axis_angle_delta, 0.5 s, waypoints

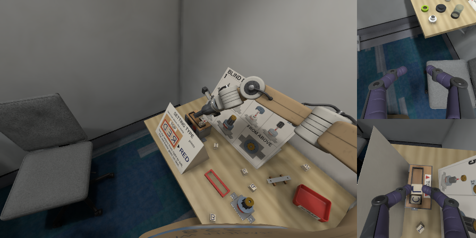R 550 -250 154, 53 17 -83, 30 -95 0, 16, tips 0 -16 145, 0 17 146. L 389 744 246, -1 61 -79, 100 1 -1, 37, tips 0 27 146, 0 -27 146. Base. Head -15 49. Camera 92 -18 695, 63 -17 -76, -26 -97 0

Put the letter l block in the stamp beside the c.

right position: 0.0 0.0 -1.9; rotation: 0.02 0.01 -1.00 2.5; gripper: 0.2; thumb: 0.0 1.2 -0.5; index: 0.0 -1.9 -0.8
left position: 0.0 0.0 0.0; gripper: 3.7; thumb: 0.0 -0.1 0.0; index: 0.0 0.0 0.0
base: 0.0 0.0 0.0
